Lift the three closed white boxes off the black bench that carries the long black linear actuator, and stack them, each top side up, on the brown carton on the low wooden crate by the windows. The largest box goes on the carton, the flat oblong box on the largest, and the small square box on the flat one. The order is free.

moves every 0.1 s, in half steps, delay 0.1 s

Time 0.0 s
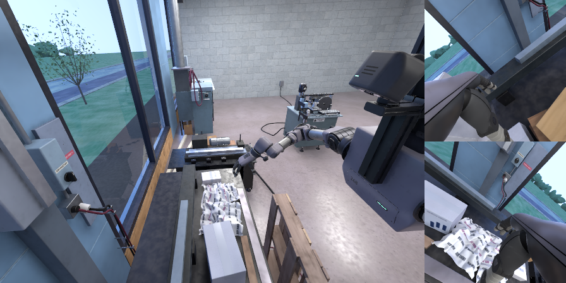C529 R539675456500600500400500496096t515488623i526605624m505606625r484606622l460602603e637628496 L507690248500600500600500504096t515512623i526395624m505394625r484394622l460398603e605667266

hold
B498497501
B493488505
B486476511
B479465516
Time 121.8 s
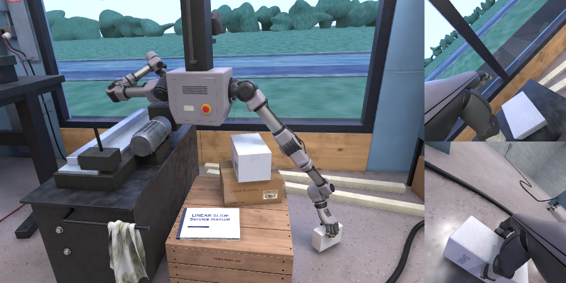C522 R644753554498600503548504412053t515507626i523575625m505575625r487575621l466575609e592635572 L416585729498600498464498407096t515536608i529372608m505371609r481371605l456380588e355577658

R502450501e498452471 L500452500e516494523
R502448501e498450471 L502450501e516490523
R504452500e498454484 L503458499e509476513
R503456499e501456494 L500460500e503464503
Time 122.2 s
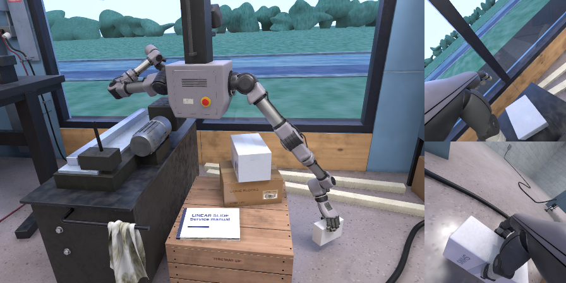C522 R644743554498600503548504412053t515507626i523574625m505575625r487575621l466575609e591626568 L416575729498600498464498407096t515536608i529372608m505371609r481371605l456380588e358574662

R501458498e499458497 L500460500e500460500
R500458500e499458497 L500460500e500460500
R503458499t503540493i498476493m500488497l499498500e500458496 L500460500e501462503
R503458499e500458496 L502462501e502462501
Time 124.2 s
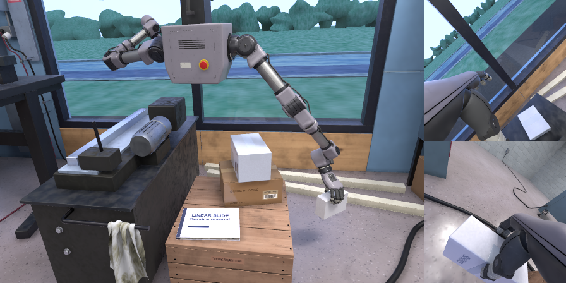C522 R644702554498600503548504412053t515507626i523575625m505575625r487575621l466575609e591584568 L416533729498600498464497407096t515536608i529372608m505371609r481371605l456380588e358532662

R503458499l498498500e499458497 L502462501e500462500
R502458501t502540493l498498500e500458500 L502462501e498458499
R502456501l498498500e500458496 L500460500e502460501
R502456501l498498500e500458496 L501458498e500458500
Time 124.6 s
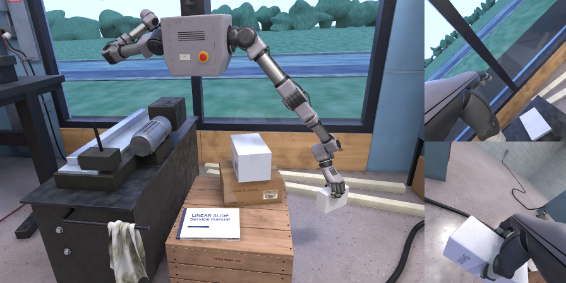C522 R644693554498600503548504412053t515507626i523575625m505575625r487575621l466575609e591575568 L416525729498600498464498407096t515536608i529372608m505371609r481371605l456380588e358524662

R503456499l498498500e500458496 L501458498e501462503
R503456499l498498500e499458493 L500458500e503464503
R503458499l498498500e499458497 L500460500e500460500
R503460499l498498500e500460500 L502464501e498460499
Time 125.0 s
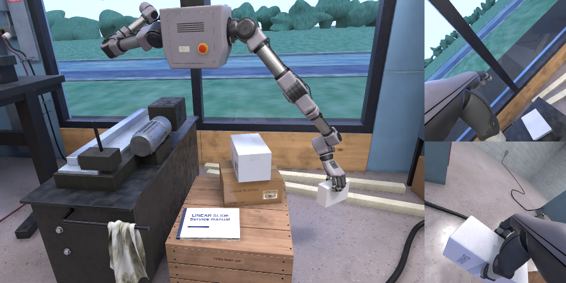C522 R644684554498600503548504412053t515507626i523575625m505575625r487575621l466575609e591566567 L416516729498600498464498407096t515536608i529372608m505371609r481371605l456380588e358515662

R502458501l498498500e500458500 L500462500e499458497
R503458499l498498500e500458496 L500460500e502462501
R503460499l498497500e499460497 L501462498e500460500
R501460498l498497500e500460496 L503462499e500462500
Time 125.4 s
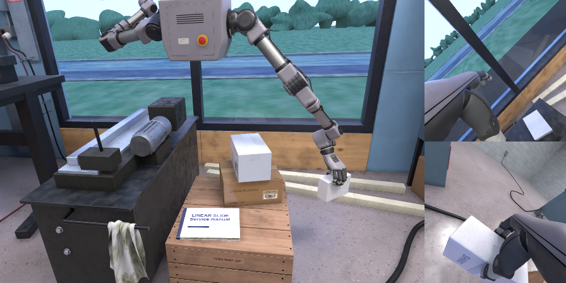C522 R644676554498600503548504412053t515507626i523575625m505575625r487575621l466575609e591558567 L416508729498600498464497407096t515536608i529372608m505371609r481371605l456380588e358507662

R502458501l498497500e500458496 L500460500e502462501
R503458499l498497500e500458496 L500460500e502462501
R503460499l498497500e499460497 L502464501e500462500
R503460499l498497500e499460502 L502464501e497456497
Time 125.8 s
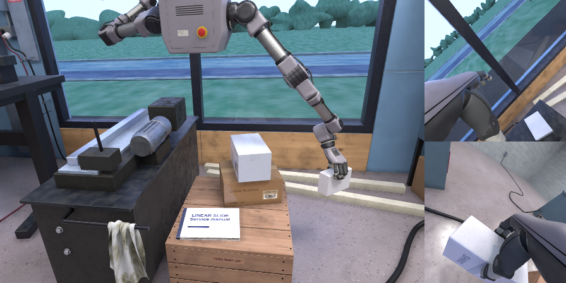C522 R644668554498600503548504412053t515507626i523575625m505575625r487575621l466575609e591550567 L416500729498600498464498407096t515536608i529372608m505371609r481371605l456380588e358499662

R502464501l498497500e501462513 L500466500e490440484
R502470501l498497500e501468531 L500472500e480420471
R500478500l498497500e500476524 L500480500e485440480
R500484500l498497500e501486518 L500486500e494470493
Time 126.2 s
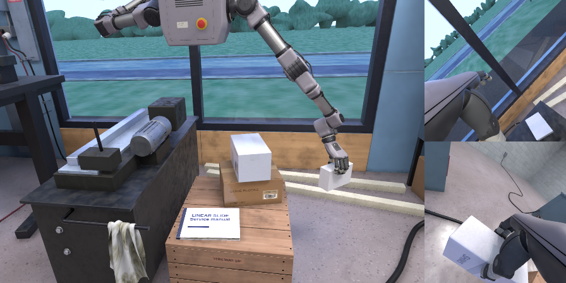C522 R644662554498600503548504412053t515507626i523575625m505575625r487575621l466575609e592543572 L416493729498600498464497407096t515536608i529372608m505371609r481371605l456380588e355486658

R503492499l498497500 L503494499
Rl498497500
Rl498497500
Rl497497500
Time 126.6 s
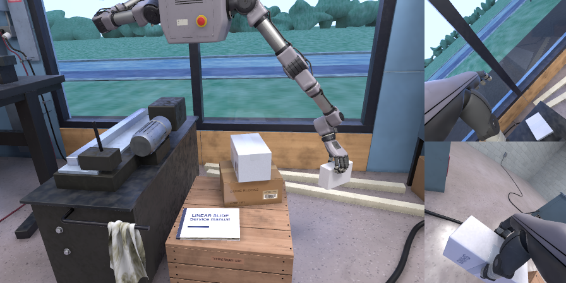C522 R644661554498600503548504412053t515507626i523575625m505575625r487575621l466575609e592542573 L416493729498600498464497407096t515536608i529372608m505371609r481371605l456380588e355484658

Rl497497500
Rl497497500
R504500506503498499500l497497500 L502506505
R502502516507498499500l497497500 L505518513502500496500t500501499i500499499m500499499r500499500l499497496
R499506537514496498500l497497500 L512538527505498494500
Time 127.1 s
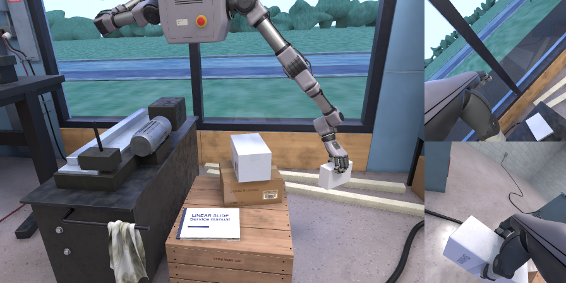C522 R644661556498600505549505413053t515507626i523575625m505575625r487575621l466575609e591543572 L417494731499600499464499407096t515536608i529371608m505370609r481371605l456380588e356487659

R496508553519494497500l497497500 L514558537506496492500
R490512572528492497500l497497500 L520576544506496487500r500499499
R489510592535490496500l497497500 L523590546506494487500r500500499
R477506595537492497500l497497500 L520594538505490489500t500501499i500499499m500499499r500499499l499497496
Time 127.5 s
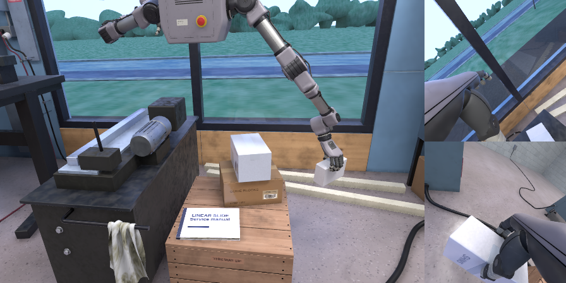C522 R642664571500597523554520418053t515507626i523575625m505575625r487575621l466575609e589543568 L421509739507600503467505406096t515536607i529371607m505370608r481370605l456379587e362504661

R468504600538494498500t501539493l497497500 L519604531505488489500i500500499m500499500r500500499l499497497
R461498601540494498500l497497500 L515606520504488491500i500499498m500499499r500499499l499497496
R457492597539494500500l497497500 L513604510503486493500i500499500l500498498
R453484595541498501500l497497500 L513608501502486495500i500498499m500499499r500499499l500499498
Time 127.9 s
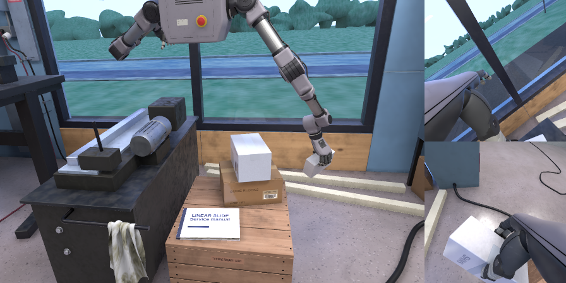C522 R634664593499587549557540429053t515507626i523574625m505575625r487575621l466575609e584545563 L424531744514599506476509403096t515537607i529370606m505369607r481369604l455376583e372526657

R449478593541500501500l497497500 L511610494500484496500r500499499
R445472587541502501500l497497500 L511606485498484499500
R441468583540502503500t502539493l497497500 L510604478497486501500
R441462577540506505500l497497500 L509602471497486501500
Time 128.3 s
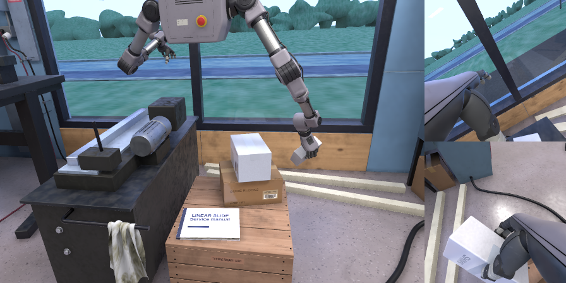C522 R623658613499570572556560443053t514507626i523575625m505575625r487575621l466575609e579546557 L427554742515599507487509401096t515537607i529368605m505368607r481368603l456378586e385543646

R441456572540508505500t503539493l497497500 L509598465495484502500
R441450568540510505500l497497500 L511596457494484504500
R441444563540512505500l496497500 L511596450493486506500
R444440556539516506500l496497500e458506468 L510592443492486507500
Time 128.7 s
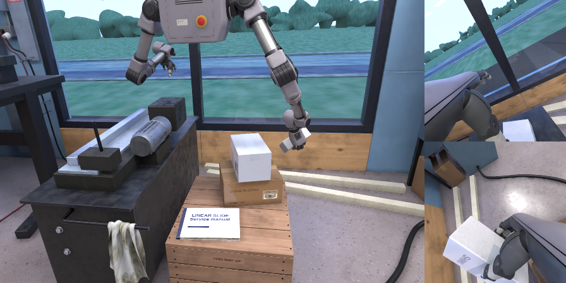C522 R611649628503548588550575457053t515507625i523575625m505575625r487575621l466575609e572546552 L429575733512599504498505400096t515537607i529368605m505368607r481368603l456378586e399554632

R448440547536518507500l496497500e449506473 L510588439492486507500
R452438538534520507500l496497500e451502472 L512584433491488509500
R457436531532522506500l496497500 L514578430490490508500
R464436526532524508500l496497500 L514570430490490508500
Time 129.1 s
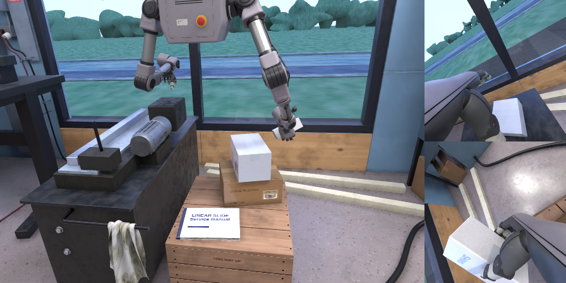C522 R601636636514526596540587470053t515507625i523575625m505575625r487575621l466575609e562547546 L431592719507600499507498400096t515537607i529368605m505368607r481368603l456378586e413559617

R466438522531526509500l496497500 L513562431490490508500
R470442513529526509500l496497500 L511546446492494507500
R474444508527528508500l496497500 L508530462493496506500
R480448500524530511500l496497500 L504514482
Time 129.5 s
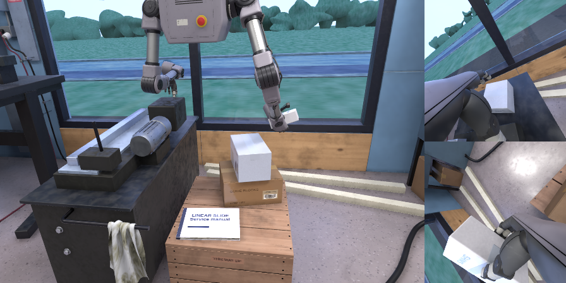C522 R596624638532508594530594482053t515507625i523575625m505575625r487575621l466575609e553546542 L433603706501600493513493401096t515537607i529368605m505368607r481368603l456378586e422560606

R481452494524530511500l496497500
R483456488522532510500l496497500 L500500500499500502500
R489458482519534511500l496497500
R491464476517534512500l496497500
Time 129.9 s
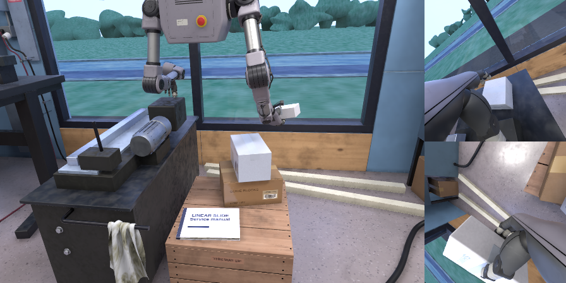C522 R593614635553499585518598490053t515507625i523575625m505575625r487575621l466575609e543545538 L433603705501600492513492401096t515537607i529368605m505368607r481368603l456378586e424560605

R491468472515534511500m500487496l496497500
R490474469515534511500l496496500
R489476466512534512500l496496500
R489482466510530511500l496496500
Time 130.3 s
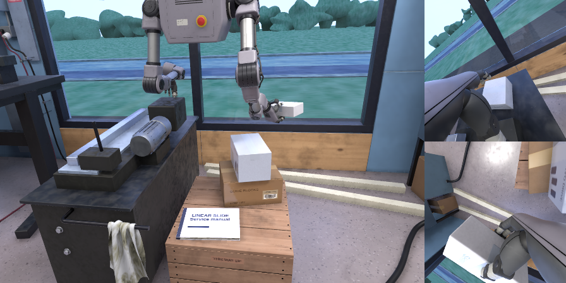C522 R592609628573498568506600496053t515507626i523575625m505575625r487575621l466575609e532543536 L433603706501600492513492401096t515537607i529368605m505368607r481368603l456378586e424560605

R492488470507526510500l496497500
R495490476506520507500l496497500
R496492485503514503500l496497500
R499496493l495497500
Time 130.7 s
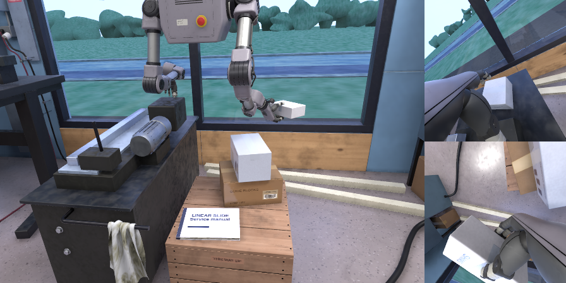C522 R591607622582501557500600499053t516507626i523575625m505575625r487575621l466574609e526541535 L433603706501600492513492401096t515537607i529368605m505368607r481368603l456378586e424560605

Rl495497500
Rl495497500
R502498501503500499500l495497500
Rl495496500
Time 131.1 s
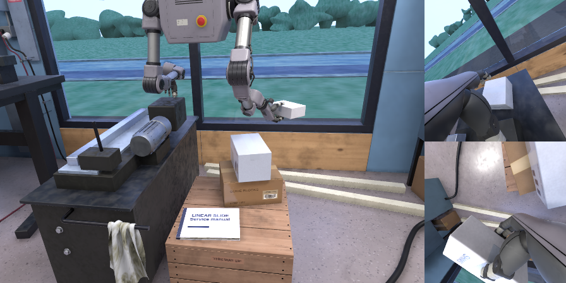C522 R591607622583500556500600500053t515507626i523575625m505575625r487575621l466575609e526541535 L433603706500600492513492401096t515537607i529368605m505368607r481368603l456378586e424560605

Rl495496500
Rl495497500
Rl495497500
Rl495497500
Rt501539493l495497500 L501502498
Rl495497500
Rl495497500
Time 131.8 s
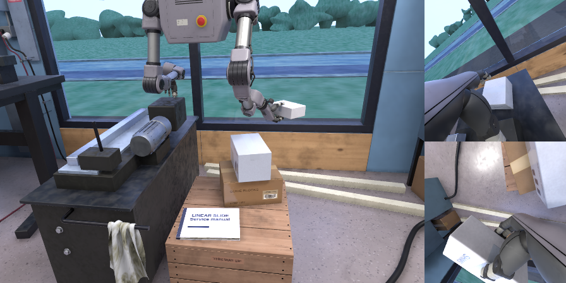C522 R591607622583500556500600500053t515507626i523575625m505575625r487575621l466575609e526541535 L433604705500600492513492401096t515537607i529368605m505368607r481368603l456378586e424560605

Rl495496500
Rl495496500
Rl495497500 B500501499
Rl495497500 B497507492
Rl495497500 B494518481
Rl495496500 B490531469
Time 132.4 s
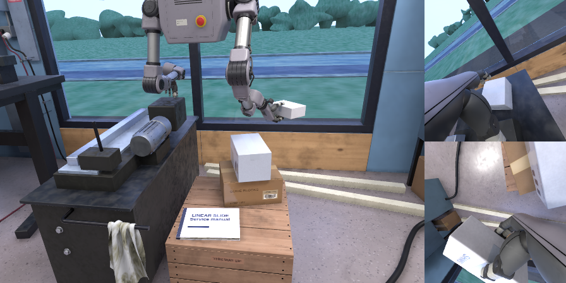C522 R589607619584500554500600500053t515507626i523575625m505575625r487575621l466575609e521541534 L434604706501600492511492401096t515537607i529368605m505368607r481368603l456378586e421560606

Rl495496500 B487542459
Rl495497500 B485550450
Rl495497500 B483556443
Rl495497500 B482561438
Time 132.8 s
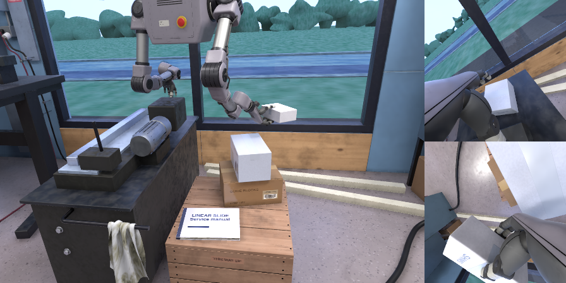C522 R569607605591500542500600500053t515507626i523575625m505575625r487575621l466575609e492541529 L427604713499600492497492400096t515537607i529368605m505368607r481368603l456378586e402560615

Rl495496500 B481564434
Rl495496500 B482565434
Rl494497500 L499498502501500498500 B482563436
Rl494497500 B483558442
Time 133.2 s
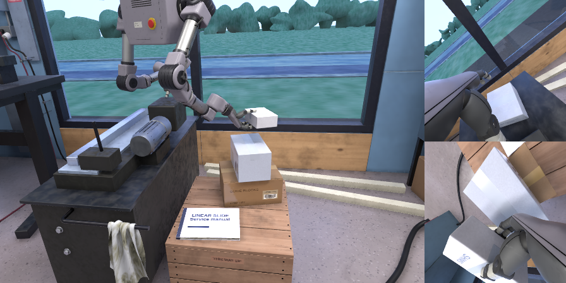C522 R540607589597500524500600500053t515507626i523575625m505575625r487575621l466575609e450541530 L422604723497600493478492403096t515537607i529368605m505368607r481368603l456378586e379560632

Rl494497500 B485550449
Rl494496500 B487543456
Rl494496500 B490533465
Rl494496500 L504500500 B493521478
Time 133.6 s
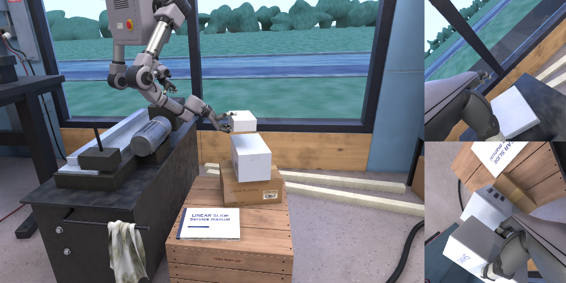C522 R519607582599500510500600500053t515507625i523575625m505575625r487575621l466575609e422541536 L419603730497600493465492407096t515537607i529368605m505368607r481368603l456378586e365560646

Rl494497500 B497510490
Rl494497500
Rl494497500
Rl494496500
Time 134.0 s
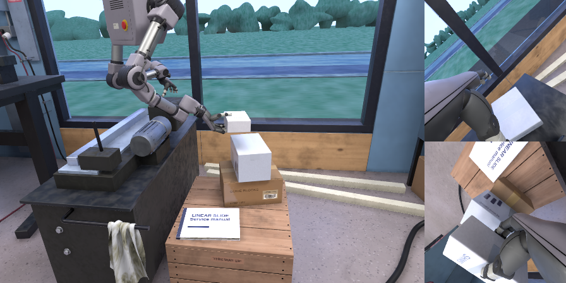C522 R517607581600500509500600500053t515507625i523575625m505575625r487575621l466575608e419541537 L420603731497600493463492407096t515537607i529368605m505368607r481368603l456378586e363560648

Rl494496500
Rl494496500
Rl494497500
Rl494497500
Rl494497500
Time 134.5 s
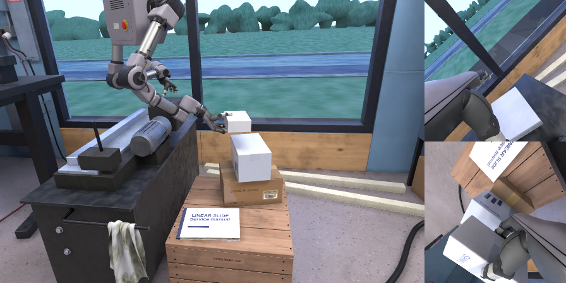C522 R517607581600500509500600500053t515507625i523575625m505575625r487575621l466575608e419541537 L420603731497600493463492407096t515537607i529368605m505368607r481368603l456378586e363560648

Rl494496501
Rl494496501
R500502500l494496500
R501512503t501539493l493497500
R500528504500500496500l493497500
R499546506499498493500l493497500
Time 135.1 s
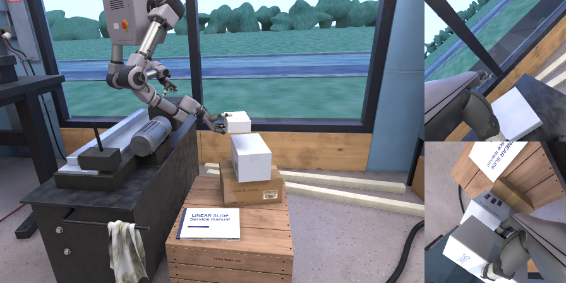C522 R517609582600500508500600500053t515507625i523575625m505575625r487575621l466575609e420542538 L420603731497600493463492407096t515537607i529368605m505368607r481368603l456378586e363560648

R499560506r500494499l493497500
R500560504500498496500r500494499l493497500
R500556504r500494499l493496500
R501550503i499477494r500494499l493496500
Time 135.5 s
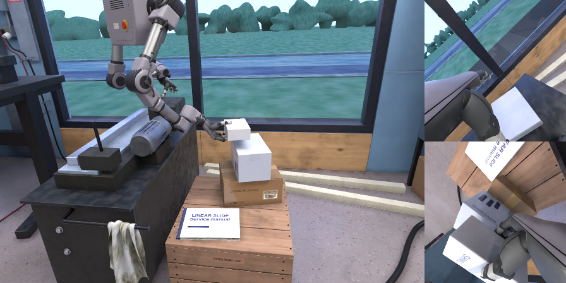C522 R517621583599496509504600500053t515507625i523575625m505575625r487575621l466575609e427547541 L420603731497600493463492407096t515537607i529368605m505368607r481368603l456378586e363560648

R502538501i499477494r500494499l493496500
R501528498r500494499l493496500
R501520498r500494499l493496500
R500514500r500494499l493497500
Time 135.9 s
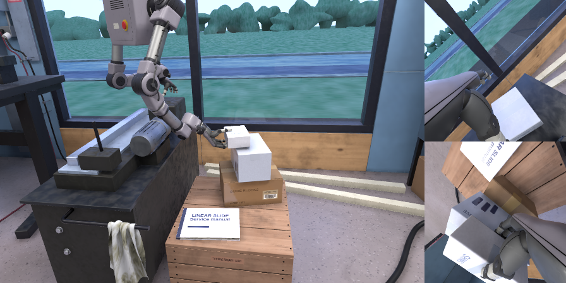C522 R517629583599496509504600500053t515507625i523575625m505575625r487575621l466575609e430550543 L420603731497600493463492407096t515537607i529368605m505368607r481368603l456378586e363560648

R502510501r500494499l493497500
Rr500494499l493496500
Ri499477494l493497500
Ri499477494l493497500
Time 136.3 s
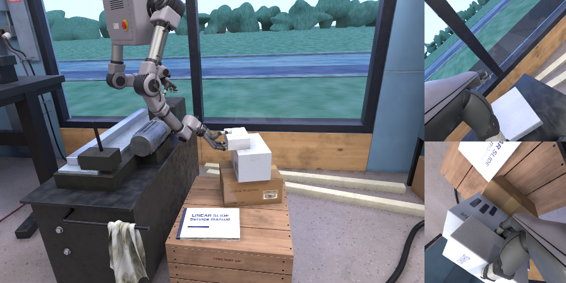C522 R517631583599496510504600500053t515506625i523574625m505575625r487575621l466574608e431550544 L420604731497600493463492407096t515537607i529368605m505368607r481368603l456378586e363560648

Ri499477494l493497500
Rt500524498i500486497m500493498r500497500l497498500
R500496500t500504500i500498500m500499500r500499500l499500500
R500492500t500499500i500501500m500501500r500501500
R500490500l500501500
hold
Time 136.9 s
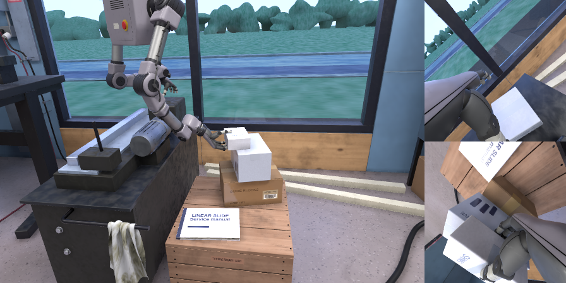C522 R517630583599496510504600500058t515504625i523577625m505577625r487577622l466576608e430550543 L420603731497600493463492407096t515537607i529368605m505368607r481368603l456378586e363560648

Rm500499500
Rt500498501i500501500m500502500r500502500l499503500
Rt500492500i501508500m500508500r499509500l498509500
Rt500486498i502516500m500517500r498517499l498512501
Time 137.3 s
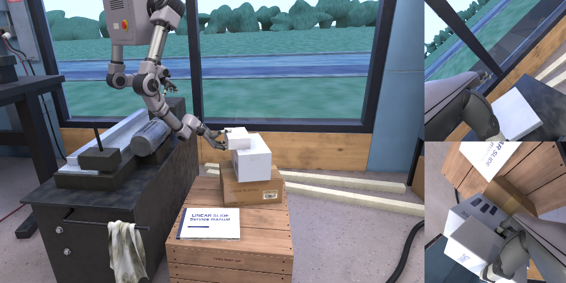C522 R517630583599496510504600500066t515501626i524581626m505581625r486581622l465580609e430550543 L420603731497600493463492407096t515537607i529368605m505368607r481368603l456378586e363560648

R503498499t500488497i502523498m500522499r498521499l497512499
Ri501513499m500513499r499513500l498508498
Ri500504500m500504500r500504500l499507497
R494500499t500500501i500498501
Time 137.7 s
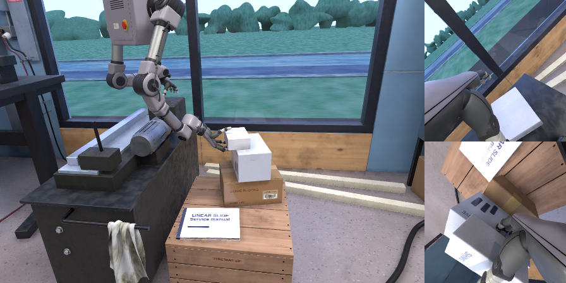C522 R517630583599496510504600500096t515489623i525600625m505600625r484600621l463591608e430550543 L420603731497600493463492407096t515537607i529368605m505368607r481368603l456378586e363560648

R486500498t500501501
R474500495t500503501m500499500
R461500494t500503501
R457496494t500503501
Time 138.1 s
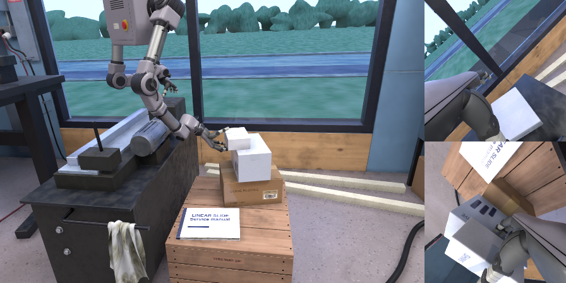C522 R512630582599496509504600500092t515491624i525598625m505598625r485599621l462595607e427548543 L420603731497600493463492407096t515537607i529368605m505368607r481368603l456378586e363560648

R463482494499500502500
R476468496501500503500t500503500
R490454498502500505500
R499452497
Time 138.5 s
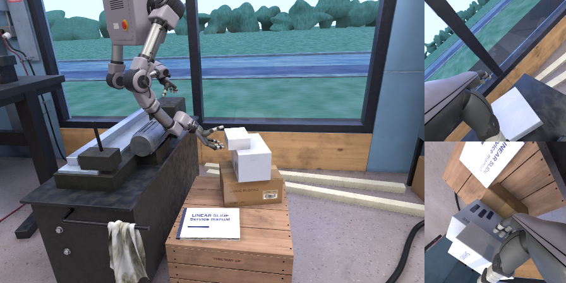C522 R506624582600498509502600500089t515495625i525598625m505598625r485599621l462595607e420544540 L420604731497600493463492407096t515537607i529368605m505368607r481368603l456378586e363560648

R503458499501502503500
R502472501
R501486503
R500496500500500500500
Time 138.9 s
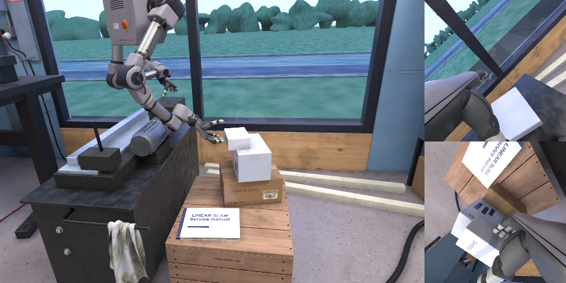C522 R507617581600500509500600501089t515495624i525598625m505598625r485599621l462595607e416541539 L420603731497600493463492407096t515537607i529368605m505368607r481368603l456378586e363560648

R500500500
hold
hold
R506500501
R513500501
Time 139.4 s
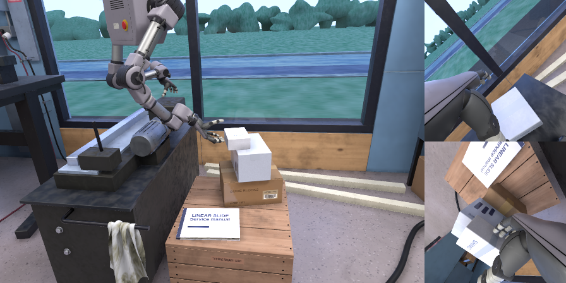C522 R507617582600500509500600501089t515495624i525598625m505598625r485599621l462595607e417541539 L420603731497600493463492407096t515537607i529368605m505368607r481368603l456378586e363560648

R519500502
R523500502
R528500502
R532500501
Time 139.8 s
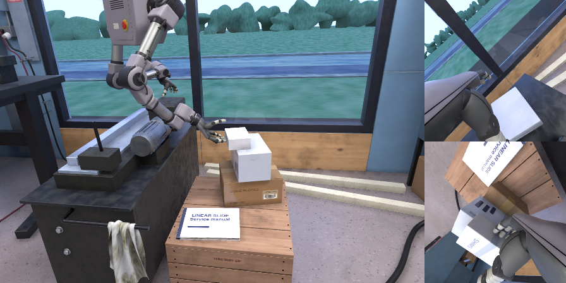C522 R510617582600500509500600501088t515495624i525598625m505598625r485599621l462595607e419543539 L420603731497600493463492407096t515537607i529368605m505368607r481368603l456378586e363560648

R534498502
R533498504
R531500503m500501501
R531500503
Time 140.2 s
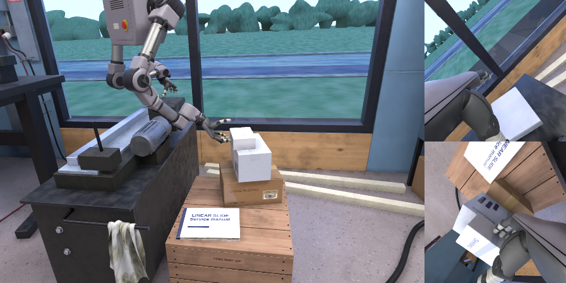C522 R517617582600500509500600501089t515495624i525598625m505598625r485599621l462595607e424545539 L420603731497600493463492407096t515537607i529368605m505368607r481368603l456378586e363560648

R531500503
R530500502
R525498503
R519498502
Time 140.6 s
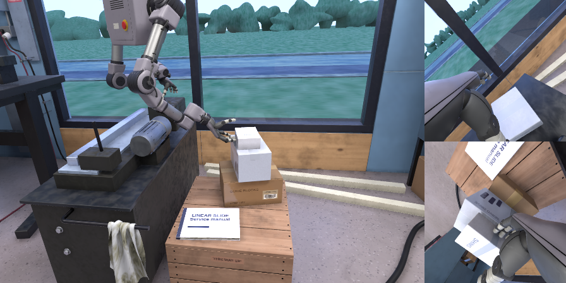C522 R523617583600500509500600501088t515495624i525598625m505598626r485599621l462595607e428547539 L420603731497600493463492407096t515537607i529368605m505368607r481368603l456378586e363560648

R504496500m500501500
R487494499
R470490498
R462488496
